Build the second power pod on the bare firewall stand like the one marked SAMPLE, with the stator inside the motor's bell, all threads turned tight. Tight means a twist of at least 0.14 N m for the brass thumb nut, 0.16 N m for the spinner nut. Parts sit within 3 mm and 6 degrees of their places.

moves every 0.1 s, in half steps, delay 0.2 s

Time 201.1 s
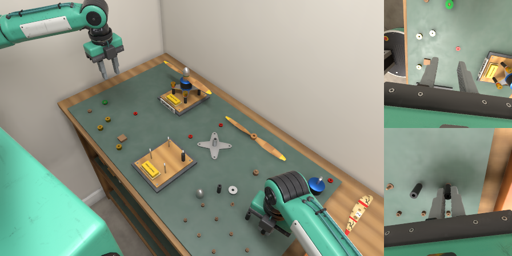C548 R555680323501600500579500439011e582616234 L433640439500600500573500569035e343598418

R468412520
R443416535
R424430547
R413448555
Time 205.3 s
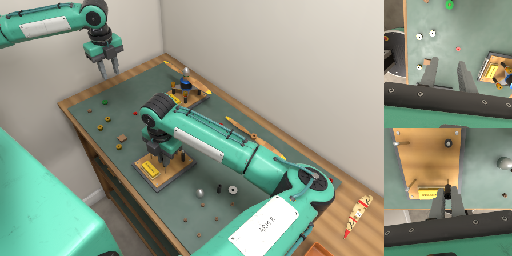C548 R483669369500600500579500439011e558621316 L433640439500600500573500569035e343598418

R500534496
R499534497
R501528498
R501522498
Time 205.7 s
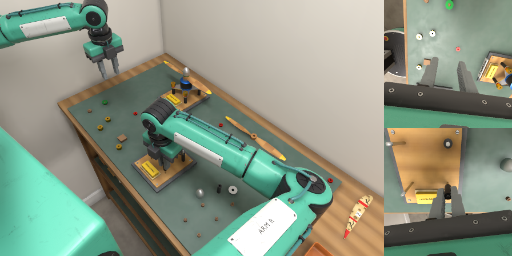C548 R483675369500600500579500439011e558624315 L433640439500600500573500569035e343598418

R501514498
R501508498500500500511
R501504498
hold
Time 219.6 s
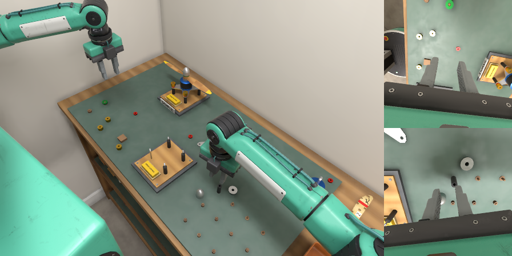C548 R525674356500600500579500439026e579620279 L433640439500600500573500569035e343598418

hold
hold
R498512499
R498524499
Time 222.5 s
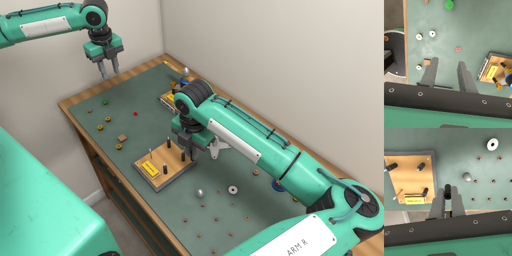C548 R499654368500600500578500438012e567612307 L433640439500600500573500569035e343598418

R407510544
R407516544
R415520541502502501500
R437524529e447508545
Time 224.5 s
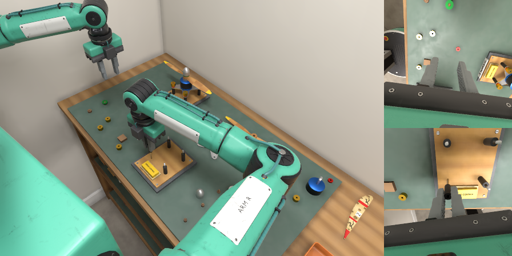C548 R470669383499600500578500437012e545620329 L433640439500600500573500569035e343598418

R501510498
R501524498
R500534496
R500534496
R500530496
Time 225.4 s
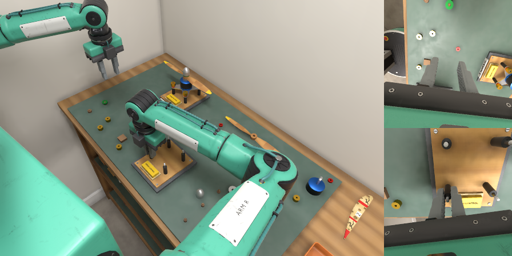C548 R470678383500600500578500437011e544625328 L433640439500600500573500569035e343598418

hold
R501498498
hold
hold
R502476496
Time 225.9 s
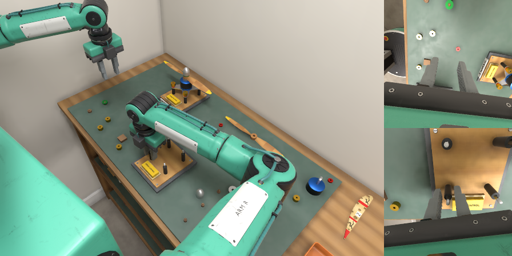C548 R470679383500600500578500437022e544625328 L433640439500600500573500569035e343598418

R502450496
R507424499e507456508
R519416502500500500506
R548426515
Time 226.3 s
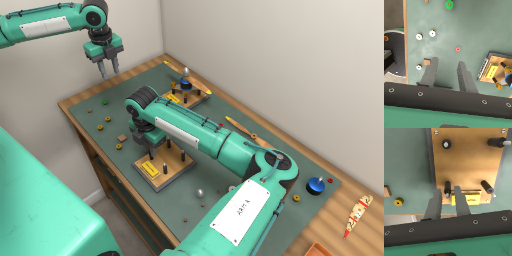C548 R470671383500600500578500437022e545621328 L433640439500600500573500569035e343598418

R578452522
R597480529500498500500
R602500532
R601516531
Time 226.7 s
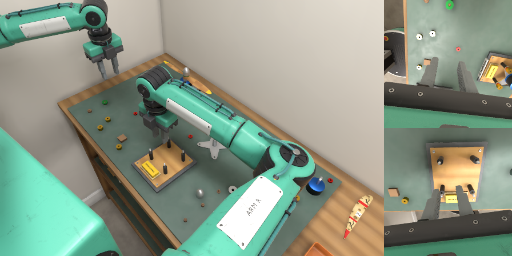C548 R484660388499600500578500438028e552614325 L433640439500600500573500569035e343598418

R599522530
R598530528e523502476
R598534528e519500480
R595538529
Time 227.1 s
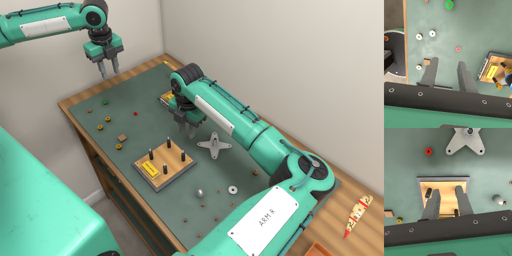C548 R505664395499600500579500438028e558614318 L432640439500600500573500569035e343598418

R587542527
R565540518501498498500
R539530510
R516514503
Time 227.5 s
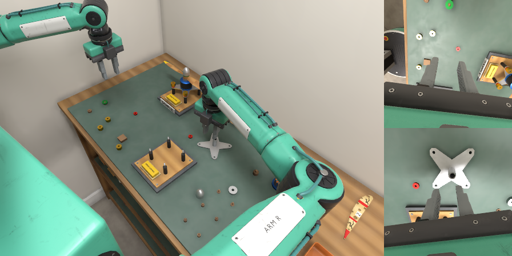C548 R523673400500600500579500438028e560616315 L433640439500600500573500569035e343598418

R505504498
hold
hold
R499506497
R499516497
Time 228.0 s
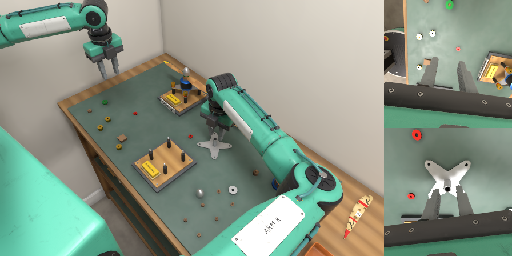C548 R525675401500600500579500439028e560617315 L432640439500600500573500569035e343598418

R500526496
R500530496
R501528498
R501524498
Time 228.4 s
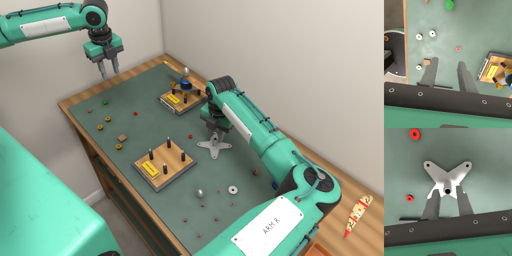C548 R525679401500600500579500439028e560620315 L433640439500600500573500569035e343598418

R499514497
R499506497
R499500497
R502500496500500500472
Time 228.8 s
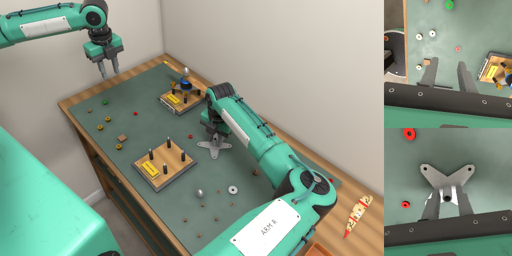C548 R525684401500600500579500439028e559622315 L433640439500600500573500569035e343598418

hold
hold
R499498497
hold
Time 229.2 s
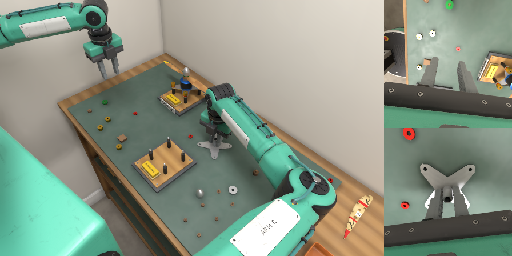C548 R525684401500600500579500439015e559622315 L433640439500600500573500569035e343598418

hold
R499486497
R495470496
R488450492e505474503
R476436486e505470504
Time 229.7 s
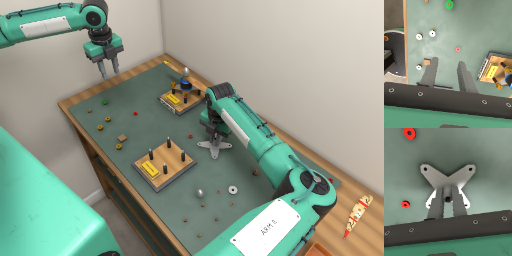C548 R524682401500600500579500439015e559621315 L433640439500600500573500569035e343598418

R456430476e505468504
R437432469
R424444463
R417454460
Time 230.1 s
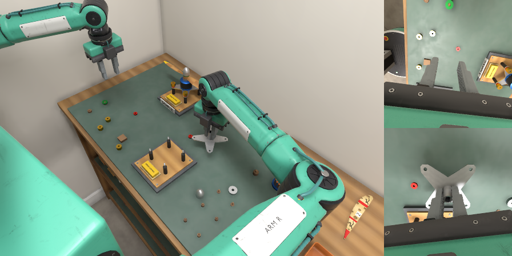C548 R516669397500600500579500439015e560615315 L433640439500600500573500569035e343598418

R414466458
R412472457
R409482458500498500500
R415492459e477502524
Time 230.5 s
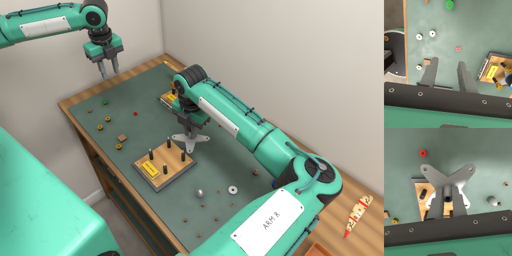C548 R498661389500600500579500439015e558613319 L433640439500600500573500569035e343598418

R433504468
R458508477
R479508488
hold
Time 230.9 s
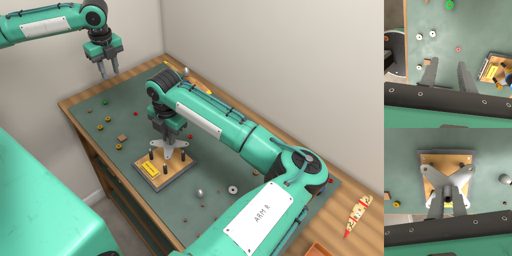C548 R484661383501600500580499439015e554614323 L432640439500600500573500569035e343598418

hold
hold
R501508498
R501518498
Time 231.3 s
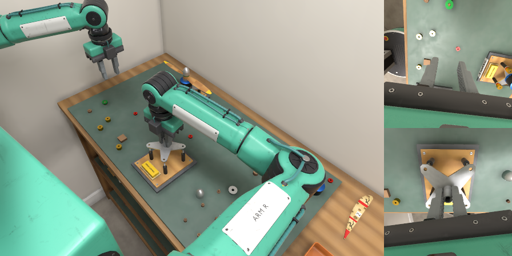C548 R483662383500600500580500439015e554615323 L433640439500600500573500569035e343598418

R502522496
R502516496
R501514498
R499510497
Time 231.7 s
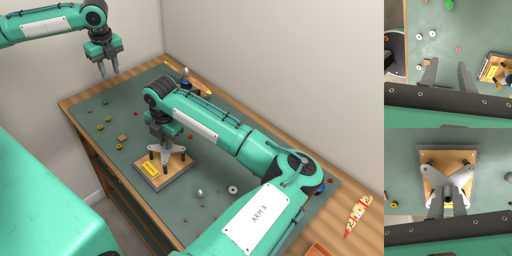C548 R483666383500600500580500439015e553617322 L433640439500600500573500569035e343598418

R499506497
hold
hold
hold
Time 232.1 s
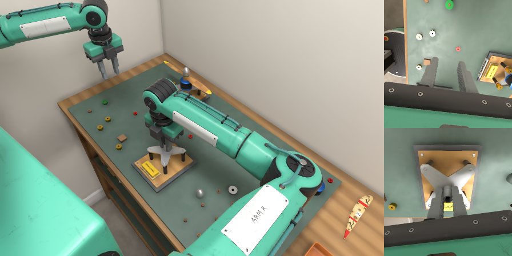C548 R483668383500600500580500439015e553618322 L433640439500600500573500569035e343598418

R500502496
R502506496
R502508496
R501506498
hold
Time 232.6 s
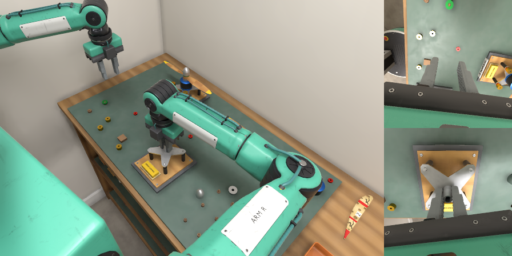C548 R483669383500600500580500439015e553619322 L433640439500600500573500569035e343598418

R500504496502500501500
hold
hold
R500506496
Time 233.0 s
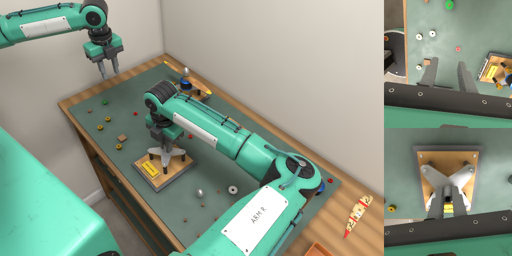C548 R484669383500600500579500439015e553619322 L433640439500600500573500569035e343598418

R498512495500498500510
R498512495500498500509
hold
hold
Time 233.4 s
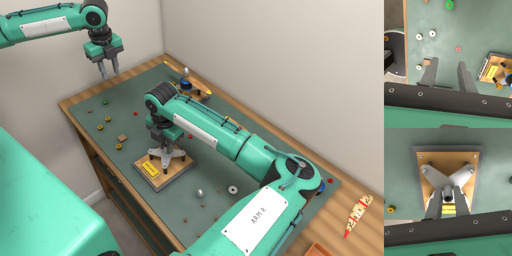C548 R483671383500600500579500439024e553620322 L433640439500600500573500569035e343598418

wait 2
R501476498
R504450497
R511422496e510456503
R523408493500500500505e518448495
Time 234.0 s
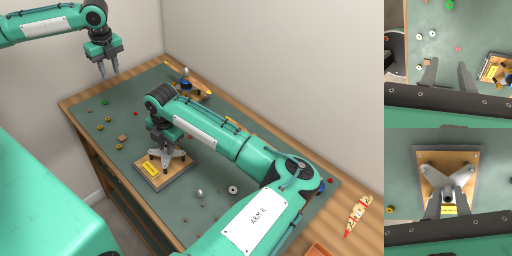C548 R484669383500600500580500439024e553618322 L433640439500600500573500569035e343598418

R549410491e529450481
R575426488
R596446485
R606464483
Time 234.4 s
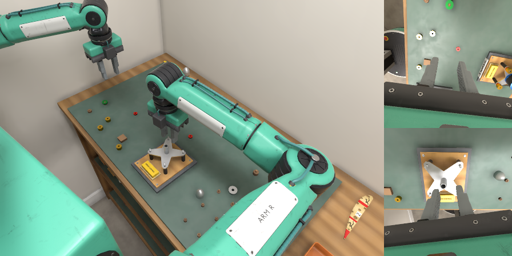C548 R491651382500600500580500439029e560608318 L432640439500600500573500569035e343598418

R611480483
R611488483
R611496483500502500500
R611504483e534496439
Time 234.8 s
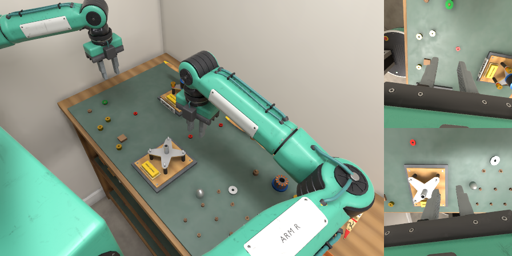C548 R513645379500600500580500439029e570606305 L433640439500600500573500569035e343598418

R613510484e531494442
R611512483
R611516483
R610518485
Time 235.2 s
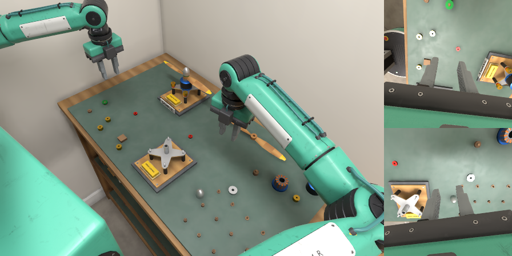C548 R536646376500600500579500439029e577605292 L433640439500600500573500569035e343599418

R608522484
R608526484
R608528484
R608530484e507504472
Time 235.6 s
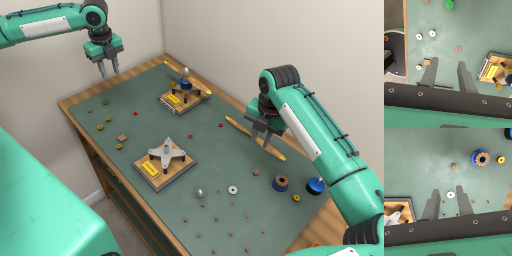C548 R558650373500600500579500439029e580607282 L433640439500600500573500569035e343599418

R606532483e505502480
R604536484e503506486
R604540484
R603540486
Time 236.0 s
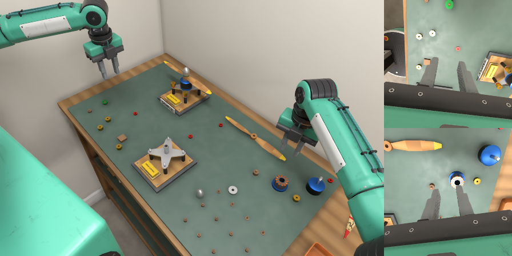C548 R581657370500600500579500439029e581608277 L433640439500600500573500569035e343598418

R600544486
R596548486
R591556487
R581560488
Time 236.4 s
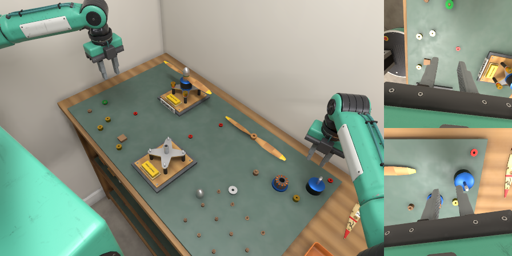C548 R603666367499600500579500439029e581611277 L433640439500600500573500569035e343598418

R555554491
R529542494
R510520498
R501506498
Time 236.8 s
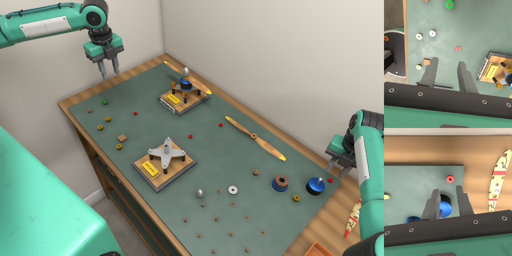C548 R617678365499600500579500439029e579616280 L433640439500600500573500569035e343598418

hold
hold
hold
hold
R498498499e498492508
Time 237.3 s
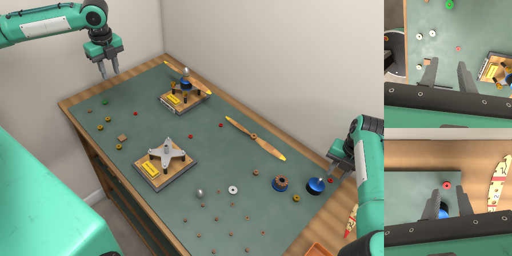C548 R618680365500600500579500439029e579616281 L433640439500600500573500569035e343598418

R496498500e498492508
Re497500510
hold
hold
R499512497
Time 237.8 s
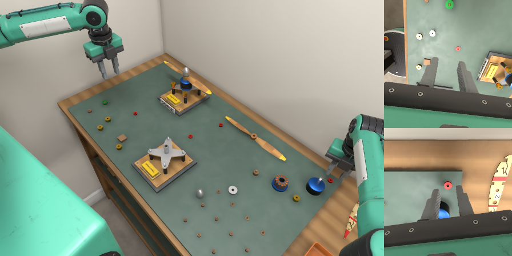C548 R618680366500600500579500439029e579615281 L433640439500600500573500569035e343598418

R499524497
R497532496
R498530499
R498522499
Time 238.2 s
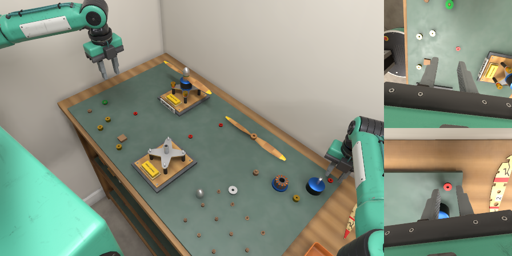C548 R618684365500600500579500439029e578617281 L433640439500600500573500569035e343598418

R499512497
hold
hold
R499498497500500500471
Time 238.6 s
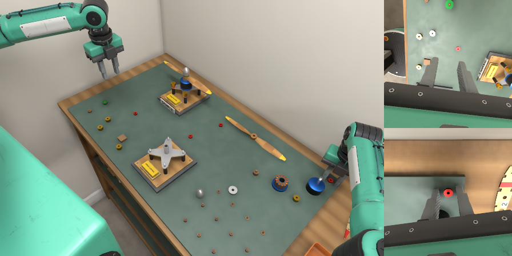C548 R618688366500600500579500439029e578619282 L433640439500600500573500569035e343598418

hold
hold
hold
hold
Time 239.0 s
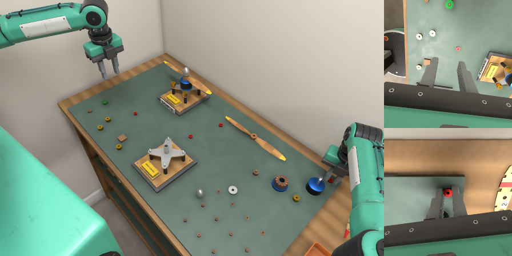C548 R618688365500600500579500439015e578619282 L433640439500600500573500569035e343598418

hold
R496486498
R489470499
R470454501
R449448504
R425446508e509478486
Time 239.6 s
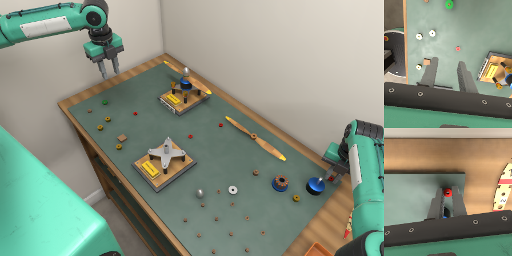C548 R615683366500600500579500439015e579617280 L433640439500600500573500569035e343598418

R410448512
R398456513499502502500
R396462512
R395468511
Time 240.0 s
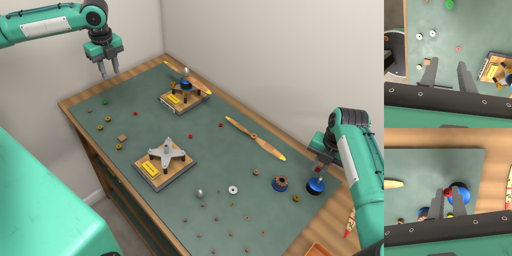C548 R598673368500600500579500438015e581613276 L433640439500600500573500569035e343598418

R394472513
R391476514e495492524
R391478514e493494528
R391478514e491500533
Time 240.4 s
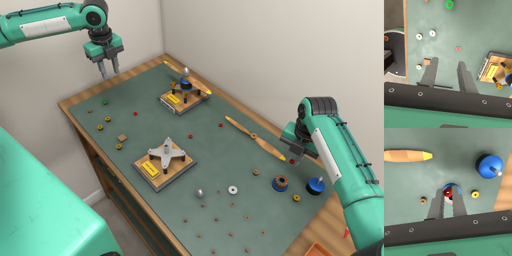C548 R576667371500600500578500438015e580613278 L433640439500600500573500569035e343598418

R389482513e488502539
R392482512e485502544
R392484512
R392488512
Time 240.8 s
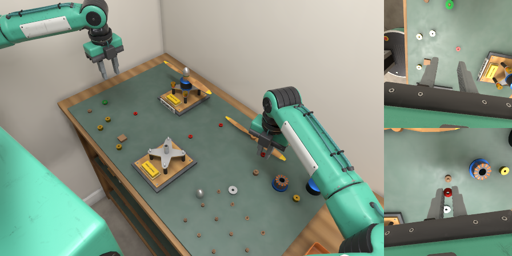C548 R553663374500600500579500438015e578612285 L433640439500600500573500569035e343598418

R391490514500502500500
R391492514
R391494514
R392496512e466504561
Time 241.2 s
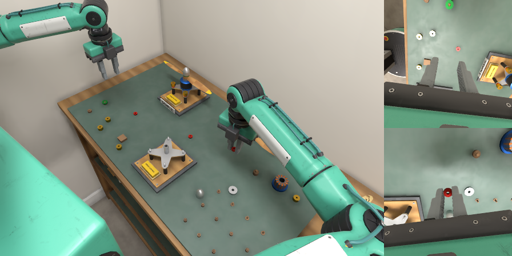C548 R531661378500600500578500437015e573614296 L433640439500600500573500569035e343598418

R392500512e463500562
R393504510e459506562
R399512511
R425518508
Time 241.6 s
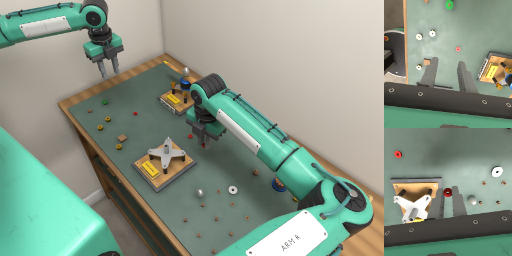C548 R508662381500600500578500437015e566615309 L433640439500600500573500569035e343598418

R454520504
R480514499
hold
hold
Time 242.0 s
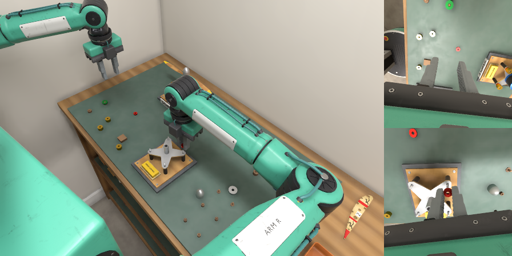C548 R496666382500600500578500437015e560618315 L433640439500600500573500569035e343598418

hold
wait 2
R503498495
hold
hold
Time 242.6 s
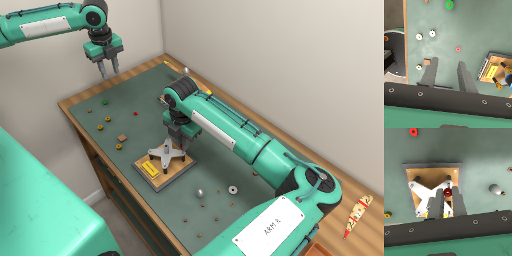C548 R496666382500600500578500437015e560618315 L432640439500600500573500569035e343598418

hold
R501508498
R501518498
R502522496
